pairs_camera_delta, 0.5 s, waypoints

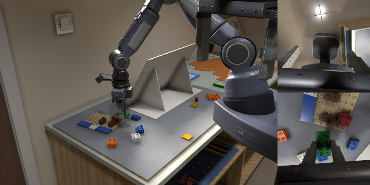R -66 85 1064, 3 92 39, 18 -39 90, 31. L 147 -49 418, 3 92 39, -56 -31 77, 110. Base. Camera 577, -3 -92 -39

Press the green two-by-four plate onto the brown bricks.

R: position x=-68 y=+7 z=+35 rotation rx=+0.8 ry=+17.9 rz=+7.7 grip=-30 | L: position x=+0 y=+0 z=+0 rotation rx=-0.1 ry=+0.0 rz=+0.0 | base forward=+0 left=+0 turn_left=+0.0
